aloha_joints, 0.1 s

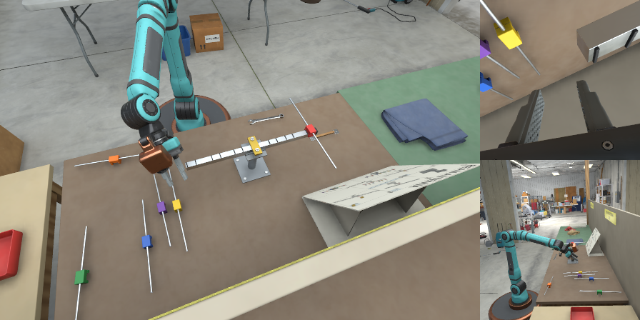R joints 24 -7 110 37 40 -33, 705 -188 154, 73 10 -67, 10 96 25, 40. Camera 1066 -164 788, -46 25 -85, 44 90 3
[0.411, -0.114, 1.913, 0.645, 0.691, -0.568, 0.36]

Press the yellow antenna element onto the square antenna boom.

[0.476, -0.060, 1.957, 0.761, 0.651, -0.741, 0.36]
